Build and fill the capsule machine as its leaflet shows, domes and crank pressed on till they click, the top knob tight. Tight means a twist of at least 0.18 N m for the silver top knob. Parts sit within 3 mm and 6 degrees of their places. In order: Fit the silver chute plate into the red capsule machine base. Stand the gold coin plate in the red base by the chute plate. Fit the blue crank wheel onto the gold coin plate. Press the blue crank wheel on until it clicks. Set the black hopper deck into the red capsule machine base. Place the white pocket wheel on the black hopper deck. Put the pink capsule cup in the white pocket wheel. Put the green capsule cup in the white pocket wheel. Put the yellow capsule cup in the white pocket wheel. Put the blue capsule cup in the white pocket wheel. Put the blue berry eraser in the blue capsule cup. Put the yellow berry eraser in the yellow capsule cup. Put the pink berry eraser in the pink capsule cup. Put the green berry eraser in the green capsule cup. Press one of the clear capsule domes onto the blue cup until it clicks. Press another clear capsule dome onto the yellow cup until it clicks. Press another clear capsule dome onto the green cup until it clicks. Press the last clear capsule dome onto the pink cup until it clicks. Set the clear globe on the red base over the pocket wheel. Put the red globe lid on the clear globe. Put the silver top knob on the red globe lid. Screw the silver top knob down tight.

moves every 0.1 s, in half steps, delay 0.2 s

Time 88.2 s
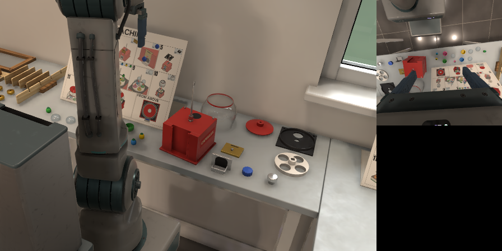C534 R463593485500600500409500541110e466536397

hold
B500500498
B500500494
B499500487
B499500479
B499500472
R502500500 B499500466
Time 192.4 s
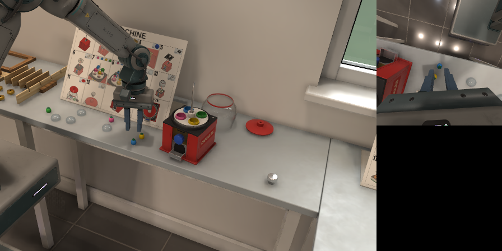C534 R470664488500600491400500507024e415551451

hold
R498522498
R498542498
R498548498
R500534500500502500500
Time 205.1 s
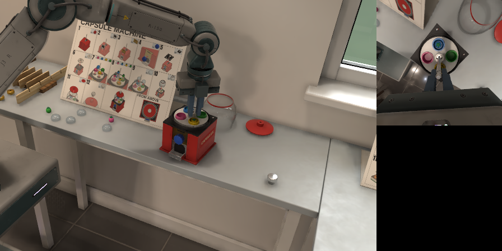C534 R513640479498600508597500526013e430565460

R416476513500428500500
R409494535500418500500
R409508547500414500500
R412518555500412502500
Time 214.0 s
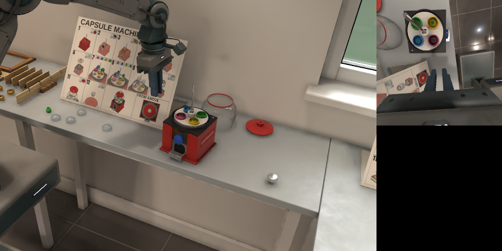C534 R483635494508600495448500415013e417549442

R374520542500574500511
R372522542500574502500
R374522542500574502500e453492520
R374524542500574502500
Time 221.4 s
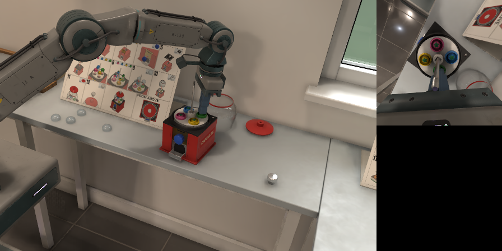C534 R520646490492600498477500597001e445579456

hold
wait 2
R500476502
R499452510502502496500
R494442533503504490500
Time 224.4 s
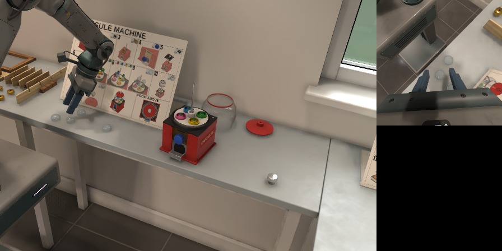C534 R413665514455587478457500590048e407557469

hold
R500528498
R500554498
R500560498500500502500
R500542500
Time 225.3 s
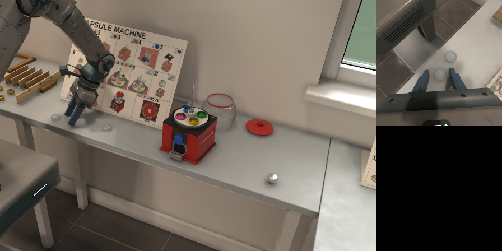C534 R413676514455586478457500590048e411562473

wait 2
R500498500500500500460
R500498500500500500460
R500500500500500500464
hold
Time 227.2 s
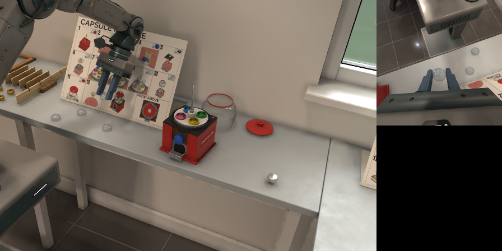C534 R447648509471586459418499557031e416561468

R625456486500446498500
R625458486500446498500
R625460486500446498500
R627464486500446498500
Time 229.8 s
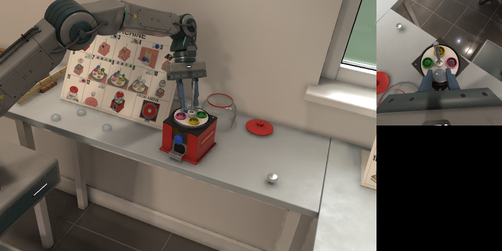C534 R511645494516586452405500469031e437577466

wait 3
R502512498
R502524498
R500524498
R500518498
R500520498
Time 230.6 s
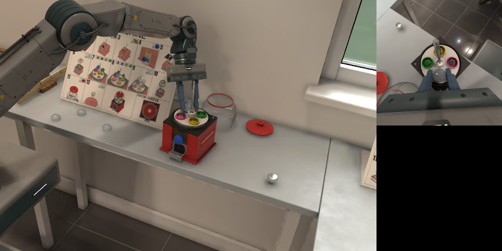C534 R511646494516586452405500469031e437577466

R501522496
hold
hold
R500514498
R500506498501500504510
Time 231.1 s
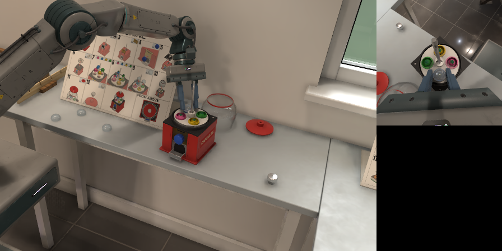C534 R511646494517586452405501469031e437577466

R500506498501500504507
hold
hold
R500498500
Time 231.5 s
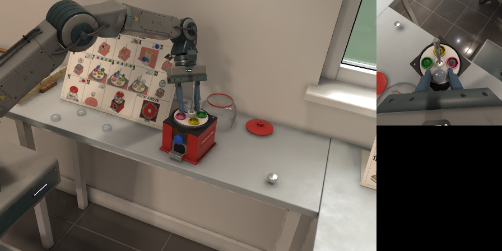C534 R511647494515586452405499469038e437578466

hold
hold
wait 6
R500478502
R495456505
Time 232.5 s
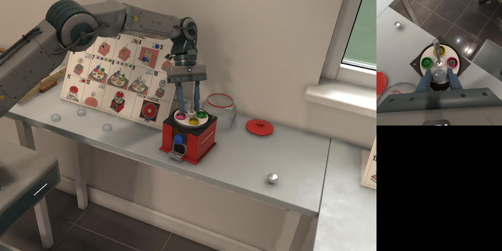C534 R511647494515587452405499469038e437577466

R477442521500504498500
R453446536500510500500
R420458544500522500500
R392474541500534500500
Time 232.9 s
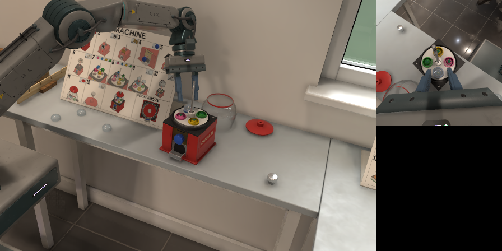C534 R508639497514587452404500471038e436576466

R373492532498544500500
R368508526500550502500
R367518517500556502500
R365522515500558500510
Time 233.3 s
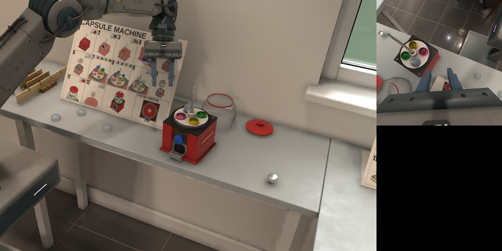C534 R487634505502586450400500495038e428571470

R365526515500560500500
R367528515500560502500e456468494
R367528513500560502500
R367528513500560500500
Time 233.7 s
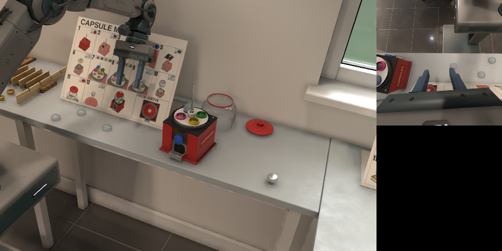C534 R459639509483587453406500535048e420564469

R367528513502562500500
R369530514502562502500
R369536516500560502500
R373542514500560500500
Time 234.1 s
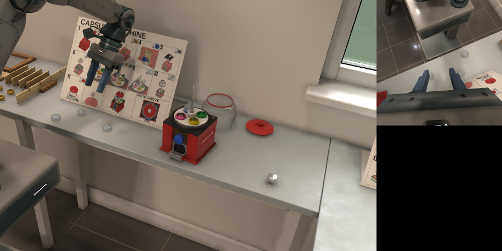C534 R433645512465587464429500570048e411557467

R381554513500556500500
R396564511502548500500
R431570507502532500500
R463564503500518500500e497512522
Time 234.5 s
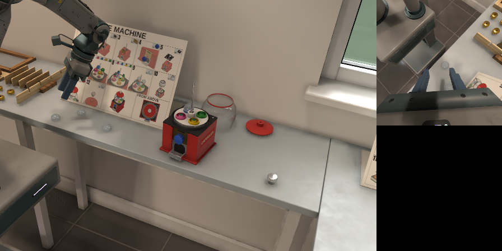C534 R407655516454587480462500592048e403552464

R488542500
hold
R500500500502500500500
hold
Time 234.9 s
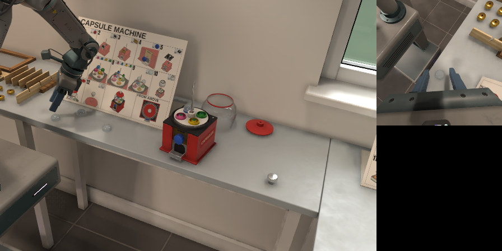C534 R400665517452587486473501596048e402554467

R500504500
R500528498
R500552498
R500556500
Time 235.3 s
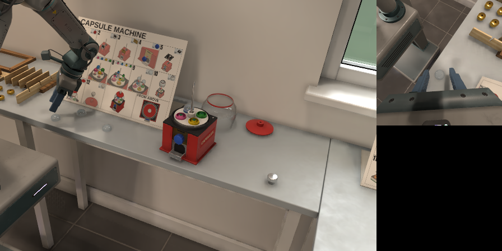C534 R400666517452587487473500596048e402554467

R500542500
R500522500
hold
hold
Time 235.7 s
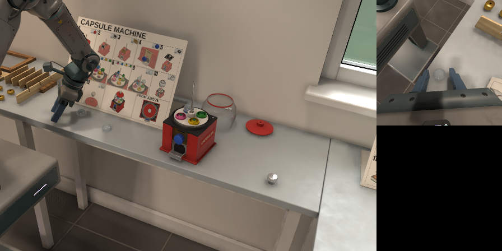C534 R400676516452587486473500596048e405558472

hold
hold
R500500498500500500460
R500500498500500500460
R500500500500500500464
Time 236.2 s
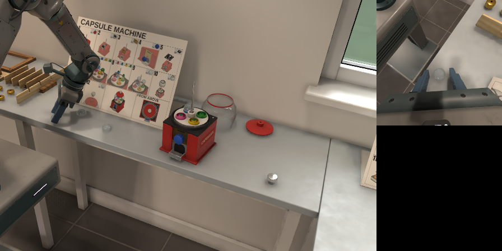C534 R400676517452587487473500596048e406558472

hold
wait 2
R504470497500502500500
R515442494500506500500
R545420481500518500500
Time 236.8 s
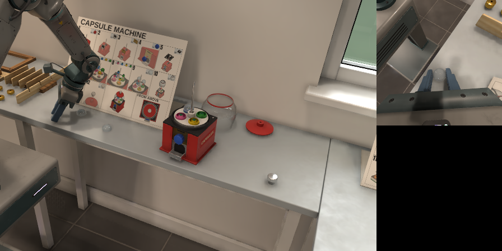C534 R400676517452587486473500596031e406559472

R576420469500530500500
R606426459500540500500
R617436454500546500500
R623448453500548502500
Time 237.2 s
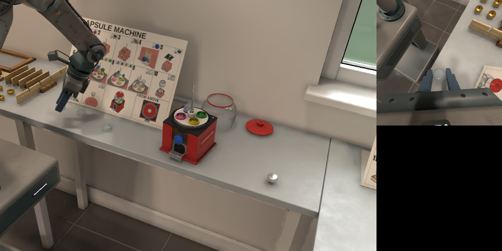C534 R409663513451587492484500599031e404552462

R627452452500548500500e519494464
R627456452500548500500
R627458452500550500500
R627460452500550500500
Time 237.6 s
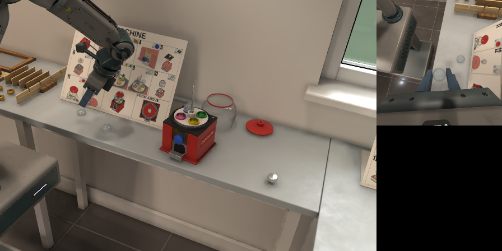C534 R433651503451587509517500598032e408548452

R627460452500550500500
R627460452500548500500
R627462452500548500500
R629462454500550498500
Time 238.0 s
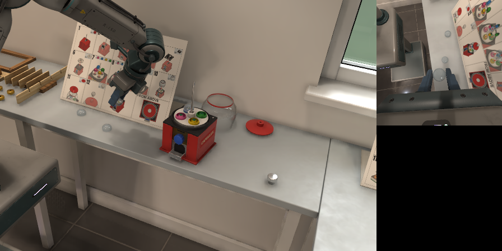C534 R459642493457586526550500586031e414549446

R629464456498550498500
R633470456500550500500e553532497
R632478462500548500500
R624496473500544500500
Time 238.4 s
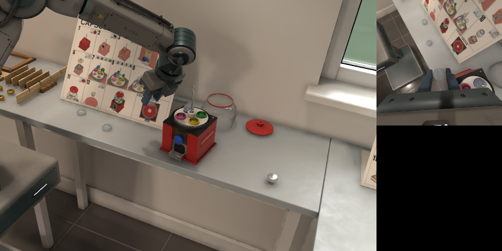C534 R485634482468587538577500564031e423553443

R609512486500536498500
R577536496500524498500
R542544501500514498500
R514532502
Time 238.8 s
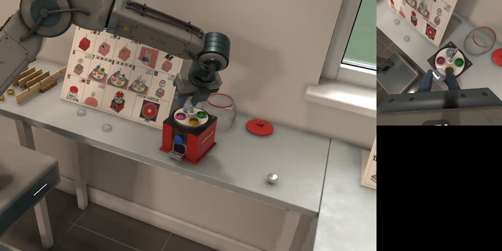C534 R510633476481587546593500537031e436562442

R502514500
hold
hold
hold
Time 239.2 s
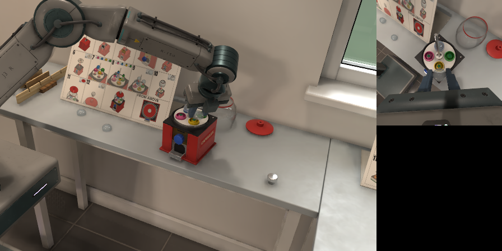C534 R516639476485587547595500531031e440566443

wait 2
R494510513
R491520525
R488526531
R491524523
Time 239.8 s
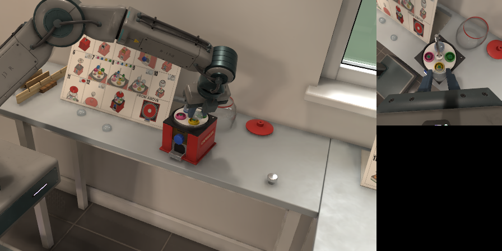C534 R515640477485587547595499532031e439566443

R494518513
R497512506
hold
hold
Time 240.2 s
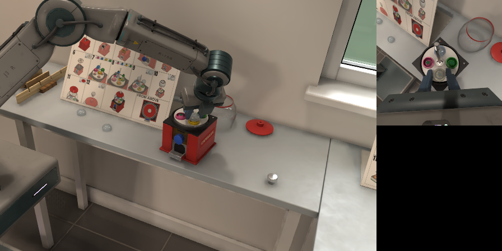C534 R514645482485587547595500532031e439567445

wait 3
R500500500
hold
hold
R500512500500500502500
R500522500
R500522500
R500520500
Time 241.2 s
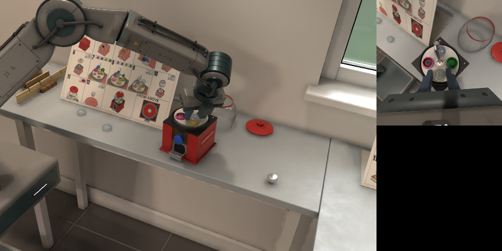C534 R513646482484587547595500532031e440567446

R500522502
R499524504
hold
hold
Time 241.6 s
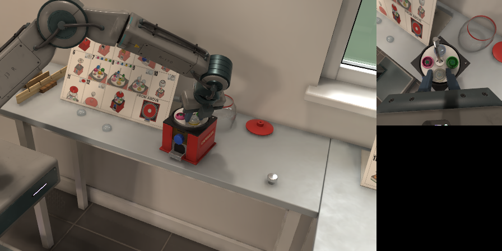C534 R513647482484586548595500532031e440568445

R500514502
R500504502498500500510
R500504502498500500507
R498502502
hold
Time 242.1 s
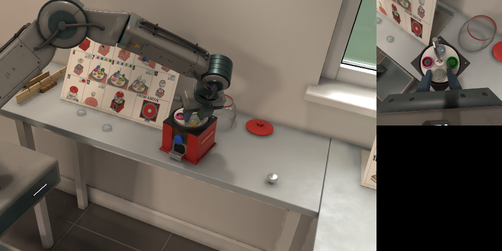C534 R514647482484587547595500532038e440568445

R500498500
hold
hold
hold
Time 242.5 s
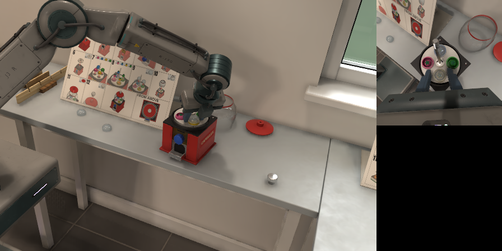C534 R513647482484587547595500532038e440568446

R498478498
R497456496
R484444484
R467452474
R439466476500496500500
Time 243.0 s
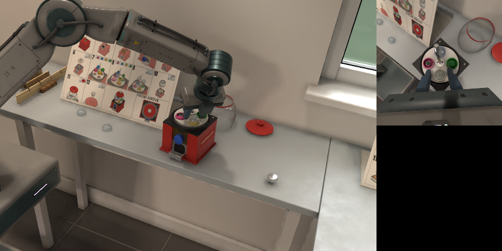C534 R513643482484587547595500532038e439566445

R412478491500492500500e432446493
R391494518500486500500
R382506541500484500500
R380516559500482502500
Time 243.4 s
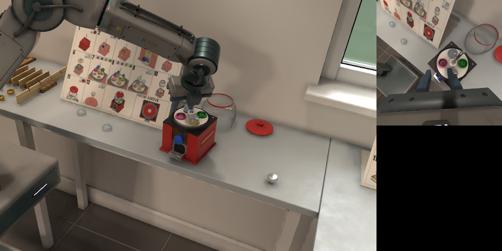C534 R502635478483587547594500534038e428557442

R381520565500482502510
R383524568500482500500
R385524568500482500500
R386526570500482500500
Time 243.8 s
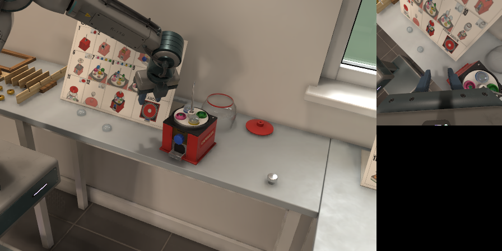C534 R478638489477587545589500545048e414549443

R388528572500482502500
R388528572500482500500
R388530572500482500500e470496526
R390534573500482500500e476502533
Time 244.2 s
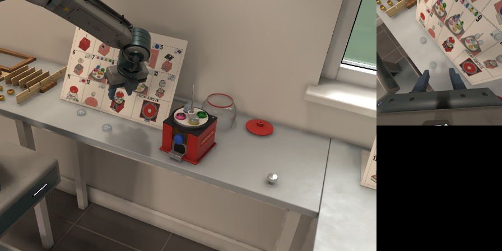C534 R455644504472587541583500556048e406545445

R392542571500482502500e483508536
R401554564502484500500e493514539
R412562555502486500500
R441566537500490500500
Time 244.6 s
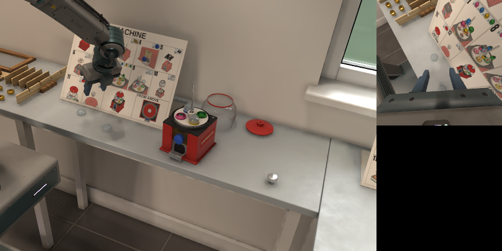C534 R432651519467587537575500566048e401546451

R469560520
R491538507
hold
hold
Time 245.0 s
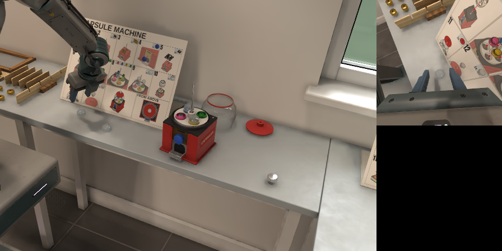C534 R419664528464587535570500572048e402550459

hold
R500528500
R500554498
R498560498
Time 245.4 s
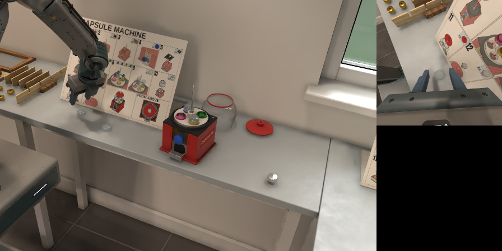C534 R419665528464587535570500571048e403550460

R500544498
R500522500
hold
R500500500
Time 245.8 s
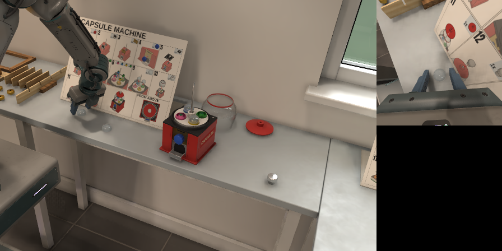C534 R419675528464587535570500571048e408555465

hold
R500500500500500500460
R500500500500500500460
R500500500500500500460
hold
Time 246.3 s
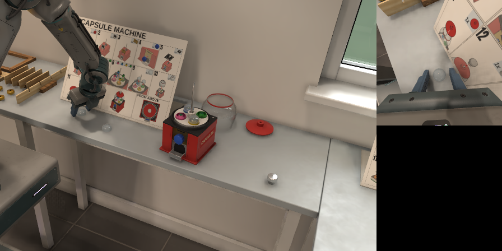C534 R419677528464587535570500571048e409555465

hold
R500498500500500500469
hold
hold
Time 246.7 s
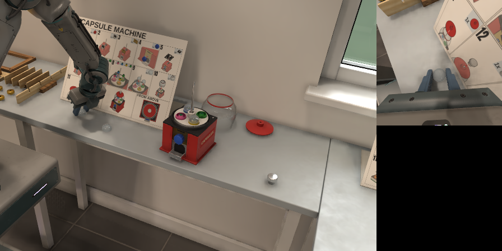C534 R419676528464587535570500571030e409555465

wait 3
R500476498500498500500
R502446498
R508414497500494500500
R515396496500488500500
R523384495500484500500
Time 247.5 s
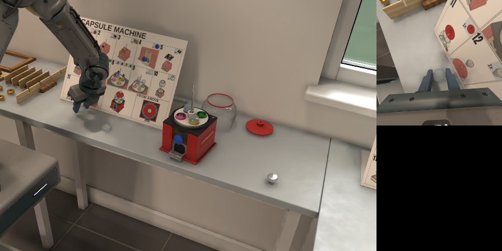C534 R420672528464587535569500572030e407553463

R525380493500482502500
R527380493500482502500
R529386494500482500500
R523404493500484500500
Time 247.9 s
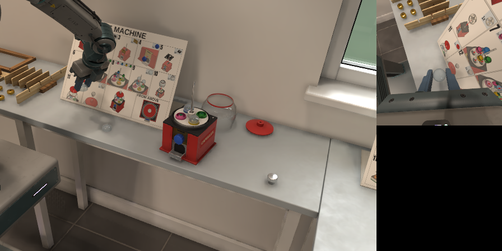C534 R423649527461587531562500578030e400547454

R519428494500488500500e493496495
R510462497500492502500
R502486500
hold
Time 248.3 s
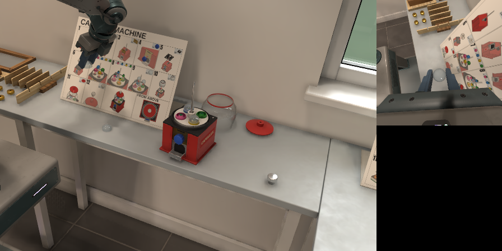C534 R429629525458587527553500585030e398545450

hold
B501500500
B506500500
B517500500
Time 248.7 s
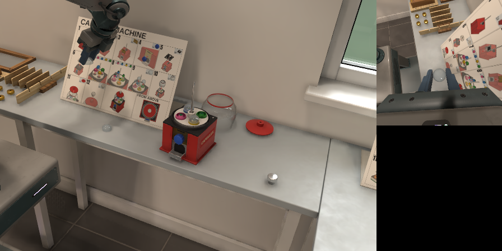C534 R429627526457586526552500586030e398545451

B530500501
B542500501
B552500501
B559500501
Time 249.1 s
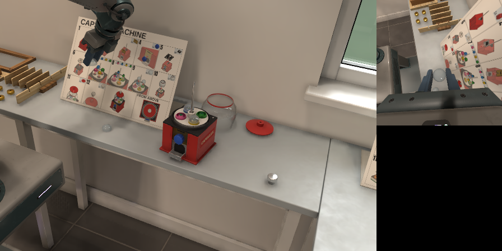C534 R434627523457587526552500586030e404545448

B565500502
R500500500 B568500502
B569500502
B567500502
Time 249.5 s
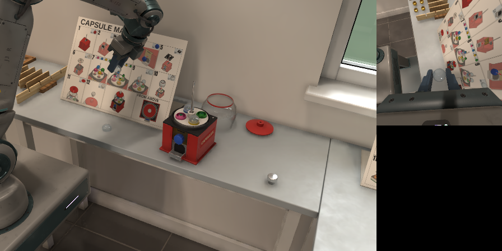C534 R455627514457586526552500586030e425545439

B563500502
B557500502
B548500502
B537500501
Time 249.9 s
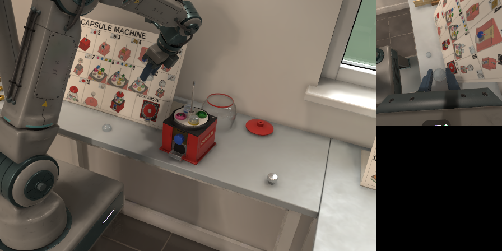C534 R480627504456586526551500586030e450545429

B525500501
B513500500
hold
hold
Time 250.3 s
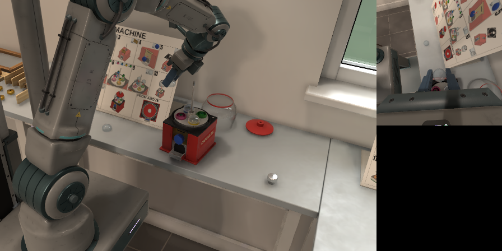C534 R495627498456586525551500586030e465545423

hold
hold
R522492517500484500500
R546486534500466500500
